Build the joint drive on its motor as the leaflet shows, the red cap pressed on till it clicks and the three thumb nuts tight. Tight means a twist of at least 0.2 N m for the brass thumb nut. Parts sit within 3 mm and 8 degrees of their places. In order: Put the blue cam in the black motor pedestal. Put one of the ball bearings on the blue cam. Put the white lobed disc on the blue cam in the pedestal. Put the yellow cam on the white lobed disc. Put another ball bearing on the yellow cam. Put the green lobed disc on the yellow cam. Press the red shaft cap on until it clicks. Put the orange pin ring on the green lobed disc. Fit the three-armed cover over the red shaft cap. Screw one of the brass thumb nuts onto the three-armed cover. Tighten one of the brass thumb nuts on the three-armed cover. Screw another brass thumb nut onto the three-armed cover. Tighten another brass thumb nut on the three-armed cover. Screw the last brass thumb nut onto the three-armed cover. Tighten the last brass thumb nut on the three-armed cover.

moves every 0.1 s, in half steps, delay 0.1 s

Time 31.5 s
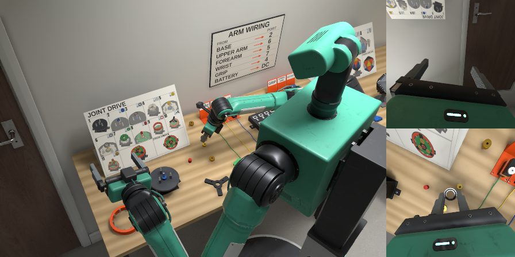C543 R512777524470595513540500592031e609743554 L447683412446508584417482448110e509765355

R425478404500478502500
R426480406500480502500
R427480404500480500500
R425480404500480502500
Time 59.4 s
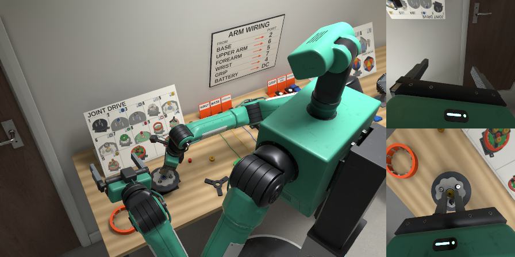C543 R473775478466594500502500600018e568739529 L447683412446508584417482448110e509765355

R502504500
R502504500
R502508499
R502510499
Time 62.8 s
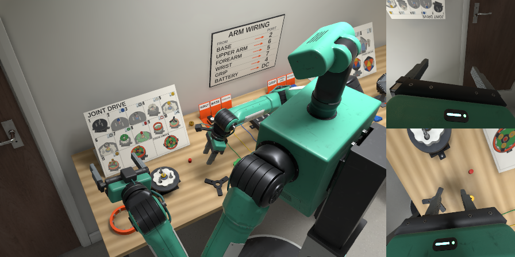C543 R528775499470595493473498596050e613740558 L447683412446507584417482448110e509765355

R623512546499478498500
R625514547499478498500
R622514548499478498500
R618514549499480498500
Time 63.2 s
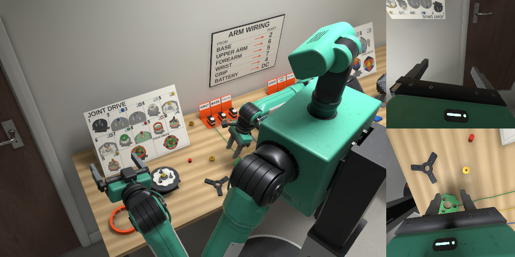C543 R551778508472595489459499591050e643731566 L447683412446507584417482448110e509765355

R617518551500482498500
R614526546500482498500
R608538539498482500500
R594548529498484500500
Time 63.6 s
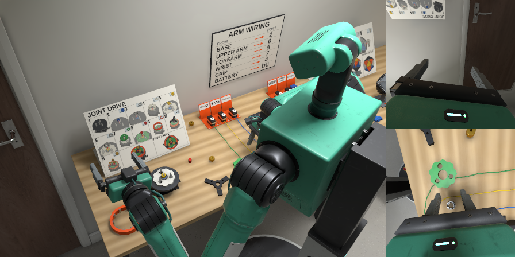C543 R578785520475596484445500584050e673715565 L447683412446507584417482448110e509765355

R562548517500488500500
R529542509500490500500
R509526504
hold
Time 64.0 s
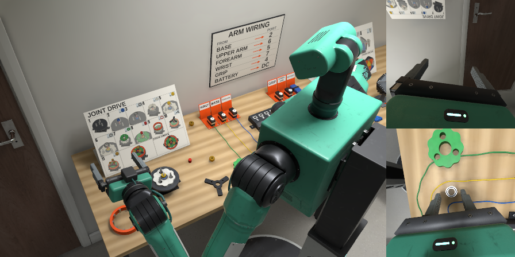C543 R584793522476596482441500580050e680711563 L447683412446508584417482448110e509765355

hold
hold
R500508498
R498520500
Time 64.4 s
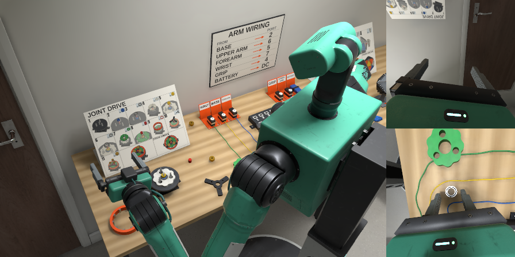C543 R584794521476596483441500580050e679712563 L447683412446507584417482448110e509765355

R498522500
R500518500
R500510498
R500506498
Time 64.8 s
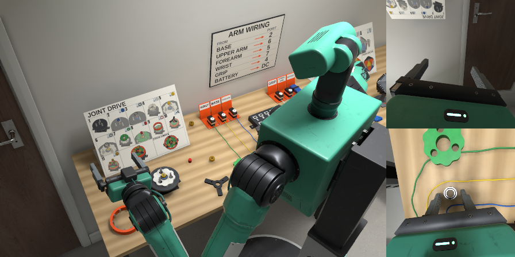C543 R584798522476596482441500580050e678714563 L447683412446508584417482448110e509765355

hold
hold
hold
R502498500502500500460
R502500500502500500460
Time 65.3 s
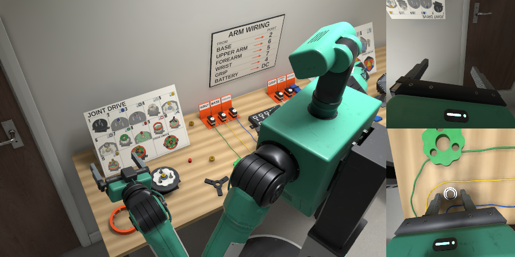C543 R584798522476596483441500580043e678714563 L447683412446508584417482448110e509765355

R502500499500500500460
R500500498500500500490
R500500498500500500490
R500500498500500500490
hold
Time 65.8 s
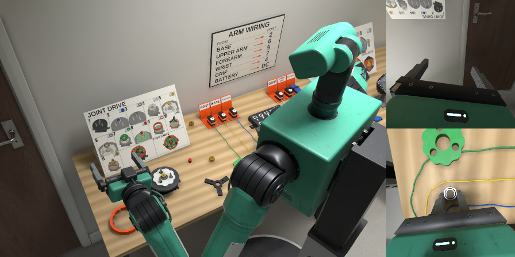C543 R584798522476596483441499581031e678714563 L447683412446508584417482448110e509765355

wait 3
R499476498500502500500
R490450498500504500500e495482511
R456432495500508500500
R420426489500512500500
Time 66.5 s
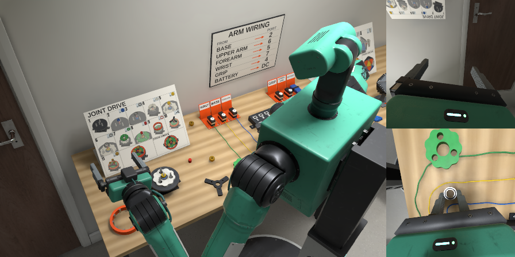C543 R580789521476596484444499583031e676713565 L447683412446507584417482448110e509765355

R403438468500514500500
R401458449500516500500
R401472443502518500500
R398478446502518500500e368562493
